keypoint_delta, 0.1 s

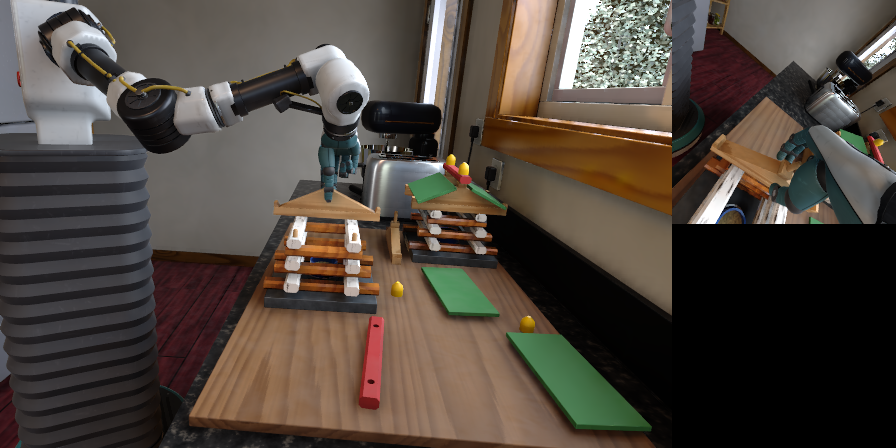R -3 185 855, 1 100 1, 1 -1 100, 33, tips 15 23 124, 23 70 126, 7 71 126, -10 41 63, -21 39 58. Base. Camera 366, 2 28 96, 100 -6 0

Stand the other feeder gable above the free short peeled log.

R500476500500500505500500496t500501500i500500500m500500500r500500503l500500501 B500500500
